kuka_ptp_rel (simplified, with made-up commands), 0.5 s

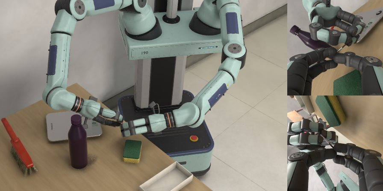R joints 44 54 13 73 1 91 62, 615 -361 95, 10 87 -48, -67 -29 -68, 0, tips 0 -8 158, 15 6 159, -15 6 159. L joints -1 103 62 45 -21 48 -64, 669 -369 92, -7 -97 -23, -68 21 -70, 0, tips 0 8 157, 15 -5 159, -15 -5 159. Torso joints 501. Camera 1993 -596 1390, -75 18 -64, 20 98 4

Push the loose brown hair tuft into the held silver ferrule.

R: PTP_REL {A1 0.84, A2 0.28, A3 1.55, A4 -0.14, A5 -1.27, A6 -0.88, A7 -5.47}
L: PTP_REL {A1 -0.06, A2 0.04, A3 0.00, A4 -0.14, A5 -0.01, A6 0.09, A7 -0.04}
